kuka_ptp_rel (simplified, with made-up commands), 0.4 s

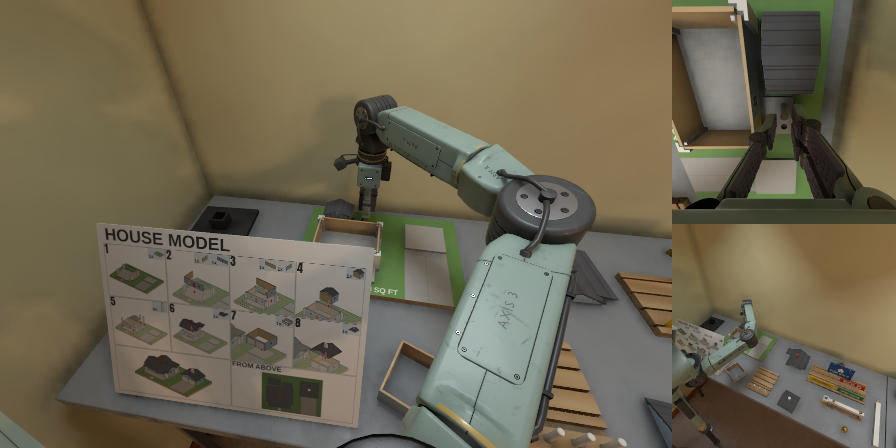R joints 18 103 -94 75 -76 90 -48, 797 211 844, 0 0 -100, 97 25 0, 19. Torso joints 581. Base. Camera 232 35 1318, 67 31 -67, 42 -91 0

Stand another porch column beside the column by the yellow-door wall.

PTP_REL {A1 10.67, A2 3.43, A3 4.41, A4 12.46, A5 2.90, A6 1.28, A7 0.80}
GRIP(23.7)
